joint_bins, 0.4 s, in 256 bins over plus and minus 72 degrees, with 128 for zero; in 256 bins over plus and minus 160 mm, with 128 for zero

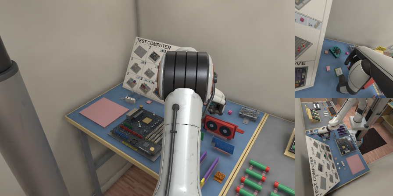R joints -43 35 86 -61 62 77, 636 380 24, 0 0 -100, 91 -42 0, 28, tips 23 32 154, 23 101 156, 9 62 105, -14 57 94, -31 55 85. Torso joints 406. Base. Camera -50 -97 667, 49 67 -56, 79 -61 -4

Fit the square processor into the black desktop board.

128 132 128 127 124 133 53 128 128 128 128 128 128 128 128 128 128 128 128 128 128 128 128 128 128 128
